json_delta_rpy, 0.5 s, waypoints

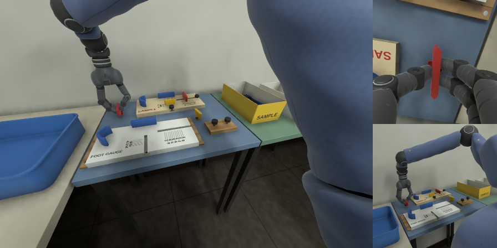R 693 250 55, -1 1 -100, -28 96 1, 6, tips 0 -14 175, 15 15 177, -15 15 177. Base. Camera 142 -10 335, 80 -9 -59, -11 -99 0

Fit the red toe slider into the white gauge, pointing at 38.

{"arm": {"position": {"x": -31.9, "y": -83.3, "z": 46.7}, "rotation": {"roll": 0.7, "pitch": 0.2, "yaw": -1.9}, "grip": 0.00, "thumb": {"thumb_x": 0.0, "thumb_y": 21.1, "thumb_z": -10.1}, "index": {"index_x": 0.0, "index_y": -17.1, "index_z": -7.1}, "middle": {"middle_x": 0.0, "middle_y": -17.0, "middle_z": -7.1}}}
